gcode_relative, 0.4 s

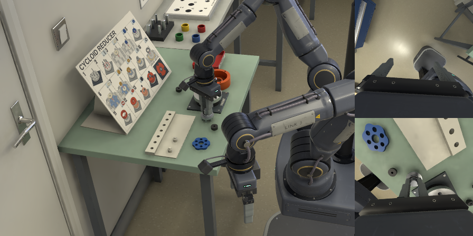R 447 -86 45, 0 0 -100, 86 -51 0, 19. L 202 461 200, 0 0 -100, 47 -88 0, 110. Base. Camera -10 1367 1186, 29 -74 -61, -95 -30 -9

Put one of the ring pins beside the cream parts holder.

T1 G91 G1 X0.9 Y0.6 Z4.2 A0.0 B0.0 C0.0 S33.0
